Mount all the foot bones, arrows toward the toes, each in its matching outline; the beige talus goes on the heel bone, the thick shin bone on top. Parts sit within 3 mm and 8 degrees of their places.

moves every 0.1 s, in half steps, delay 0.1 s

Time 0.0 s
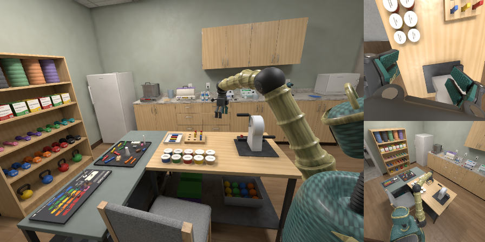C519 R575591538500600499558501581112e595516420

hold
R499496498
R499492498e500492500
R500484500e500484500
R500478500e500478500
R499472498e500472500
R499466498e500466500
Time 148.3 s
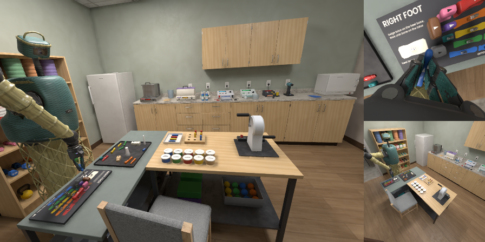C519 R315649476500600500427500432013e302492411

R486500462500538500500
R486500462500536500500
R485500461500536500500
R485500461500536500500
R485498461498536501500e436516460
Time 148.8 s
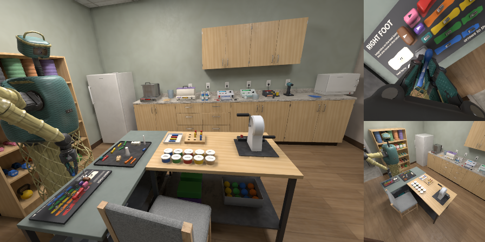C519 R311649465500600501408500462013e286495398

R483500461498536501500e434518461
R484502463499536498500e436516465
R485504461500536500500e439518470
R485508461498536501500
R484514463498536501500
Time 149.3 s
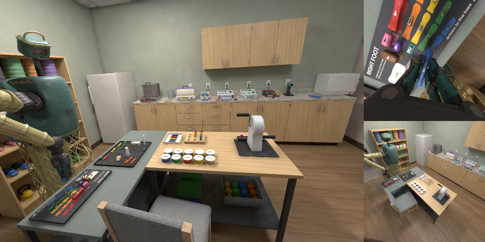C519 R307650454500600501400500496013e268500388

R487526464500534500500
R488536466500532500500
R490540476498524501500
R493540486497512499500
R497532495499506498500e496532491
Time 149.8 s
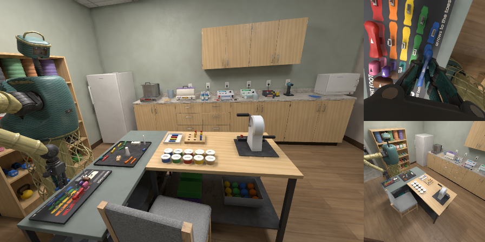C519 R303659445499600500403499523013e257509382

R500518500e497522495
R501508502e501508497
R501502502e499500498
Re497500499
hold
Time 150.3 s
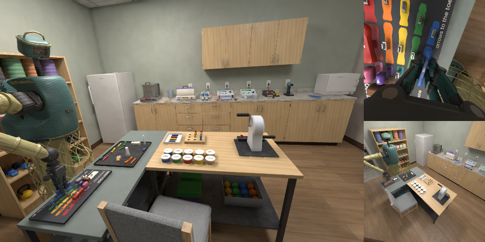C519 R303663445500600500403500525013e257514381

hold
hold
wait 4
R501502502
R502506504
R499506503
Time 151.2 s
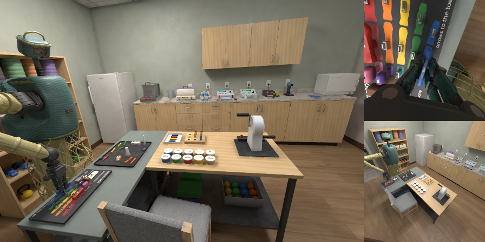C519 R303663445500600500403500525013e257514381

R498506501
R498504501
R501504502
R501504502
R500506500
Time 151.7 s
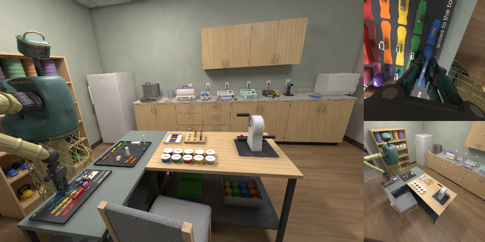C519 R303665445500600500403500525013e259515382

R500506500
R501506502
R501506502
R501504502
R499504503
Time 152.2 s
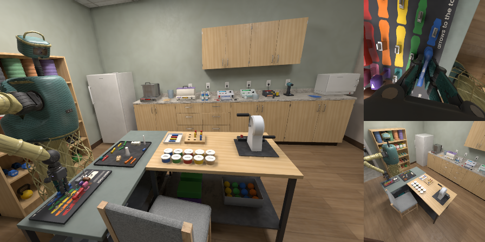C519 R303667445500600500403500525013e260516382

R499504503
R501498502
hold
hold
R499500503
hold
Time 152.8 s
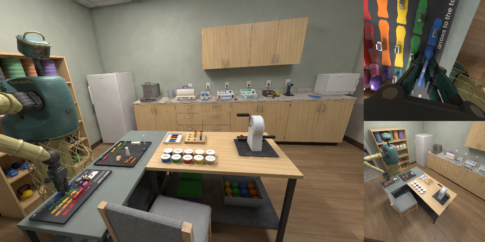C519 R303667445500600500403500525013e260516382

hold
R501500502500500500511
hold
hold
R498498501
hold
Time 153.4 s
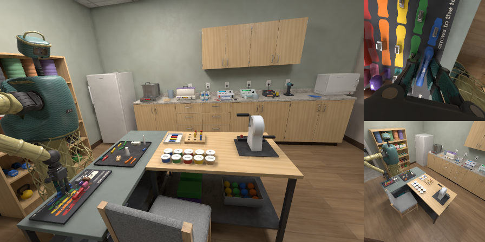C519 R303667445500600499403500525025e261517382

R498490501
R501474502
R508458507
R514448515
R532450533
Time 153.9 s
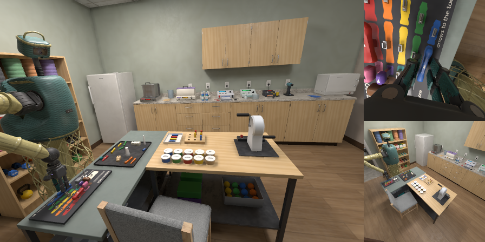C519 R304662446501600500403501525025e258513382

R555460553501502502500
R568472567e593482539
R575482572
R576490574
R576494574502502499500
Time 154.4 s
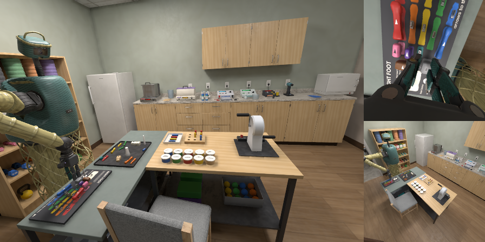C519 R319652460499600500403500526025e278505391

R577496576
R579498575
R578498573501502497500e580506559
R576498574e573508558
R576500574e573508562
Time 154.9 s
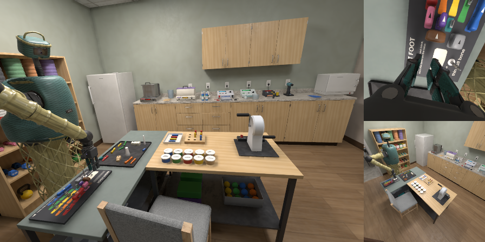C519 R340651480500600500404500527025e305504408

R578500573e570508566
R578500573502502499500e562510563
R575500572e558516563
R575502572e554514565
R575506572499502498500e553518567
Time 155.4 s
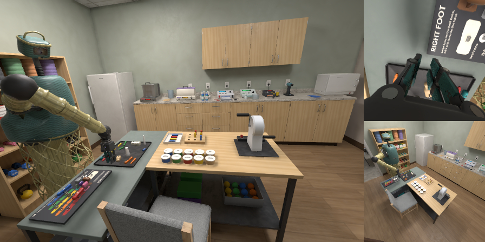C519 R362651500500600500404500528025e324507426

R578510573
R575516572
R566524561502502499500
R553534550
R536534533
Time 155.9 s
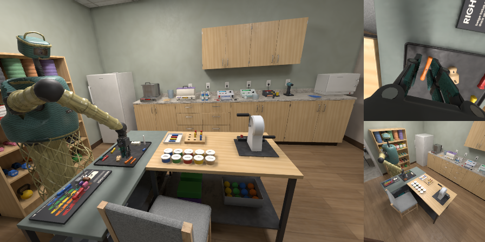C519 R383655519499600500405499530025e338515444

R520530517
R507522505
R500514500
R499508498
R500504500
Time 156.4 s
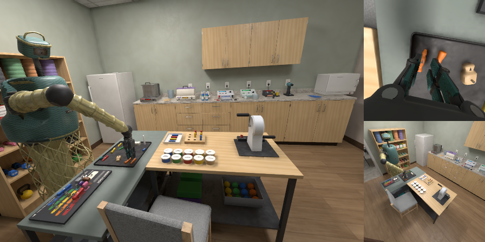C519 R388662524500600500405500530025e342521450

hold
hold
hold
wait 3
R506512499500502500503
R510526497500504500500
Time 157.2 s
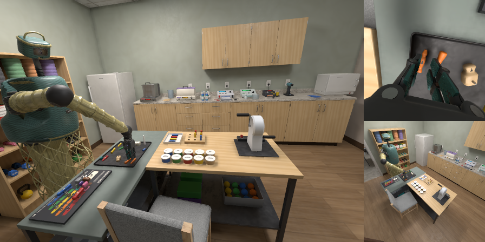C519 R388663524500600500405500530025e342522450

R508534498
R502532499
R498524501
R500512500
R500504500
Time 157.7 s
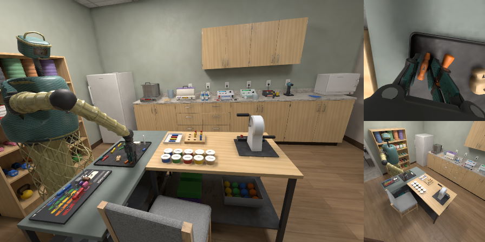C519 R389671523500600500405500532028e344528452

hold
R499500503500500500479
hold
R500500500
hold
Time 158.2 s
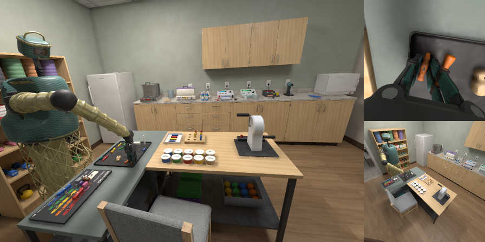C519 R389671523500600500405500532016e344528452

R500498500
R500488500
R500478500
R500468500
R500466500
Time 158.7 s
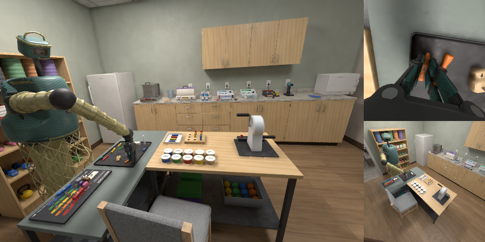C519 R389668523500600500405500532015e344526452

R500472500
R498482501
R501490502
hold
hold
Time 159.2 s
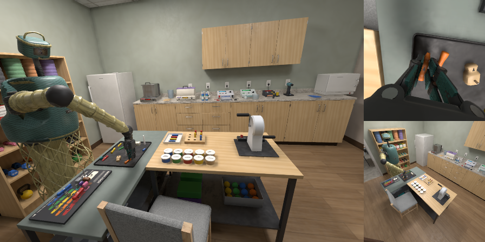C519 R390663523500600500405500532015e342522450

R498500501
R497496499
R497484495
R493472486
R479464466500498500500
R465464442500496500500
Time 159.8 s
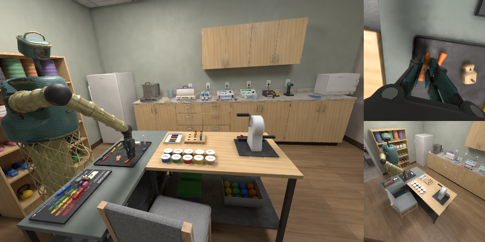C519 R389659522500600500405500532015e341519448

R455470422500496500500
R451480413500496500500
R447488410499496503500
R447492410499494503500
R446496408498494501500
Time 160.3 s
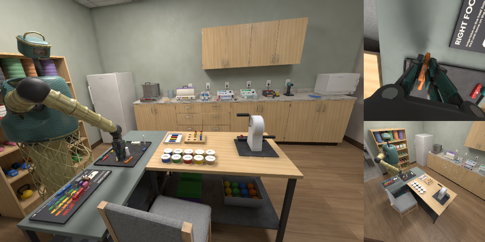C519 R376652501501600500404500528015e328511430

R446498408498496501500
R446500408498496501500
R448500407498494501500
R447500410
R446500408501496502500
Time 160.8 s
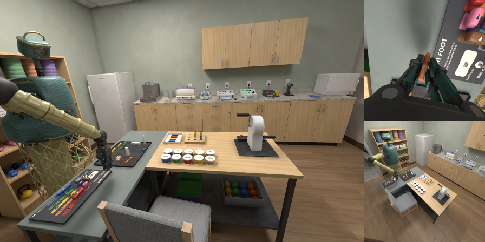C519 R361652476501600500403501523015e309508410

R447500410501494502500
R447500410498494501500
R449498409498496501500
R449498409498496501500e404508445
R446500408498496501500
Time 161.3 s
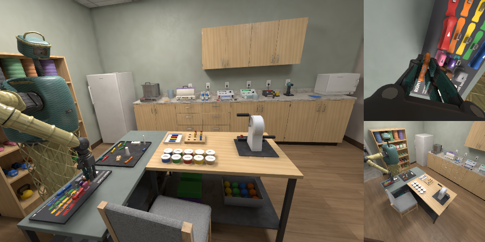C519 R346652450500600501402500518015e285507394

R446504408498496501500
R448508407498494501500
R449510409498494501500
R450518416498496501500
R456526424498498501500e424534477
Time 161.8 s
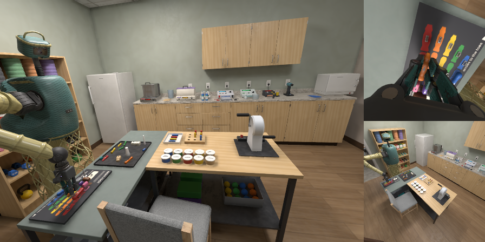C519 R331654425500600501401500513015e256512381

R468530444498498501500
R481530465498498501500
R492524484
R498516496
R501506502
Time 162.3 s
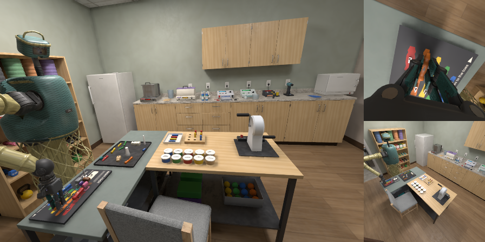C519 R323662412500600501401500511015e245519378

R499500503
hold
hold
hold
hold
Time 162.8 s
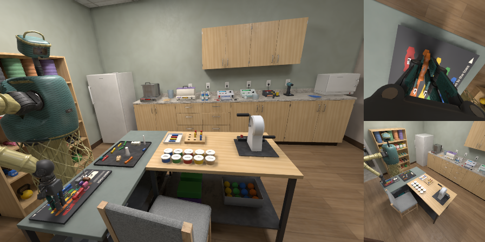C519 R323663412500600500401500511015e246519378

hold
hold
hold
R500500500
hold
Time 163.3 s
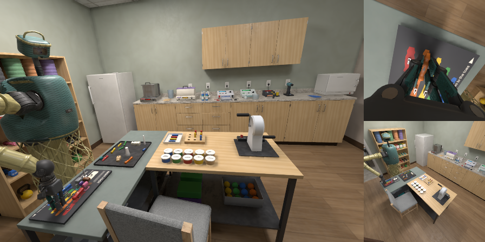C519 R323663412500600500401500511015e246519378

hold
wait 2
R501500502
R502502504
R502506504
R502508504
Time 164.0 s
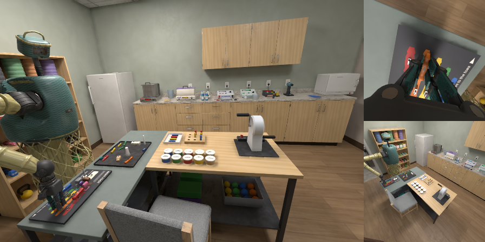C519 R323663412500600500401500511015e246519378

R501508502
R500508500
R498506501
R499504503
R499504503
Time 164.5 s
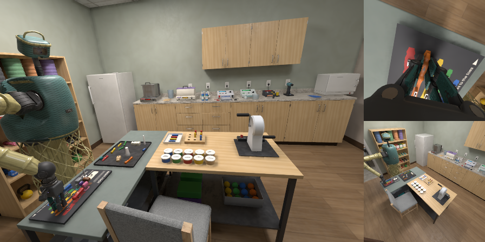C519 R323666412500600500401500511015e249519379

R501504502
R500506500
R500506500
hold
R501502502
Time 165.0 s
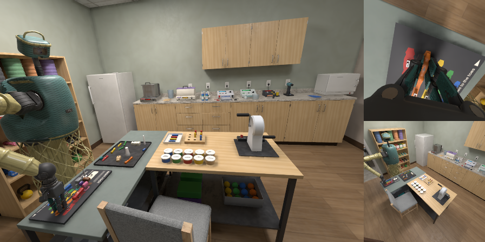C519 R323667412500600500401500511015e250520379

hold
R500500500
hold
hold
R501500502
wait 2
R500500500500500500510
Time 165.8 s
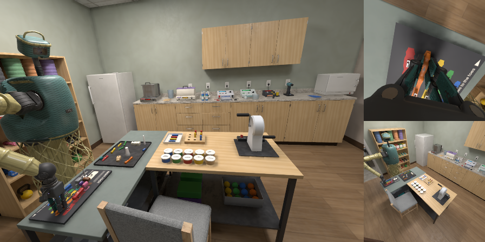C519 R323667412500600500401500511015e250520379

hold
hold
R499498503
hold
R501486502
R501470502
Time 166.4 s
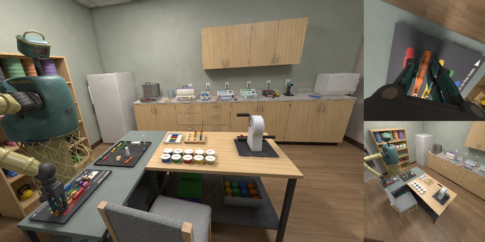C519 R323667412500600500401500511025e250520379

R500454513
R499440530
R501442557
R501454584
R505468600e554472516
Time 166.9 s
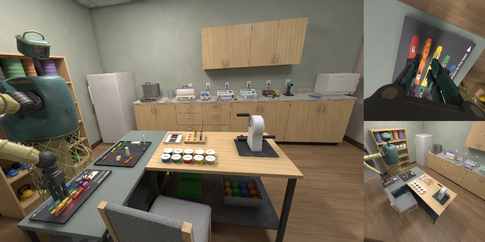C519 R324653421500600500401500511025e244516378

R505480606e570476519
R504490607500500500500e584480526
R503494610e587484528
R503496610e589490532
R503498610502500499507e592498537
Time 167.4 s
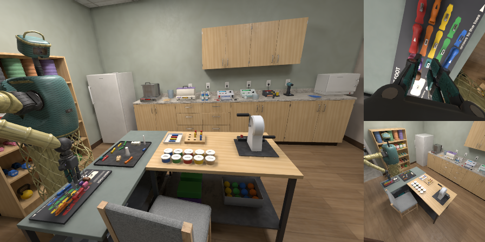C519 R325649450500600499401500512025e264509384

R503500610
R505500609
R505500609
R503500610e595512558
R503500610e592516560
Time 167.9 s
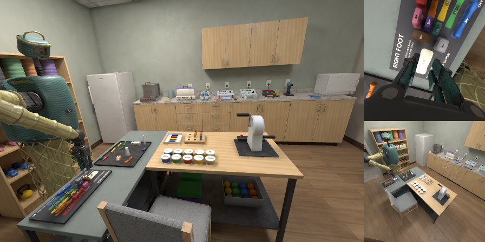C519 R326649480500600499401500512032e292508397

R503500610e590518565
R505502609503502501500e585522570
R505502609e584522575
R503500610e581518578
R503498610e576518583
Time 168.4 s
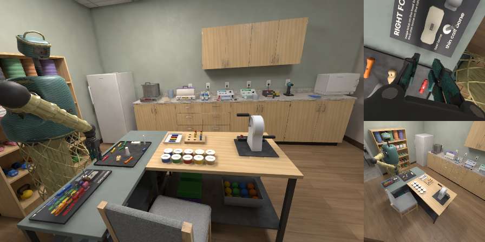C519 R328649510500600499401500512032e317513416

R503500610e571522586
R505500609e566522588
R504500607e560522591
R504500607e555522593
R505500609e550522598
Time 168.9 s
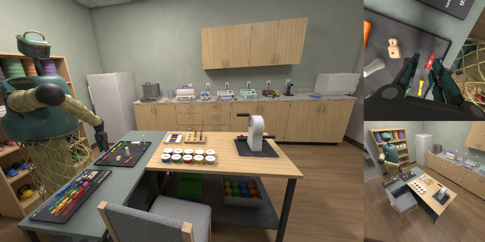C519 R329649540500600499401500512032e338519442

R502500608e545520596
R504500607e539520597
R502500608502502499500e533524595
R501504606
R503508606
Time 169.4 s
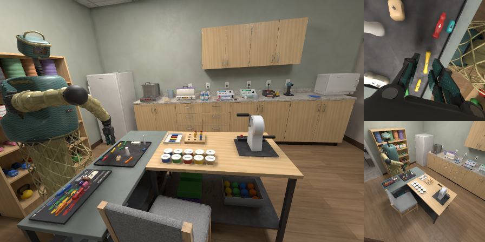C519 R330649570500600499401500513032e350525469

R503516606
R503524606
R504532589
R502540568
R501540542
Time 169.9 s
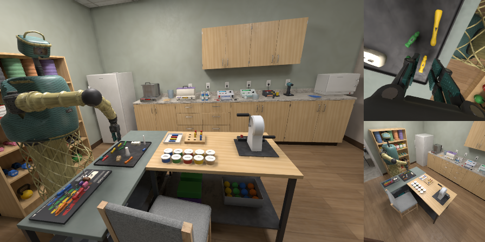C519 R331656597500600499401500513032e355533496

R501534520
R501524506e499526507
R501516502
R500508500
hold
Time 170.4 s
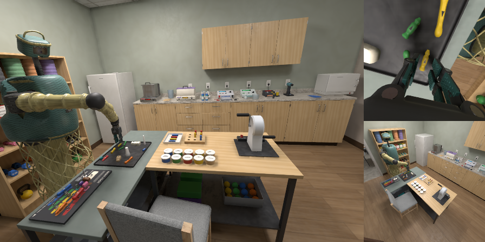C519 R332663601500600500401500513032e356541503

hold
hold
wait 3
R500512496500502500500
R499526494500506500500
R498532496
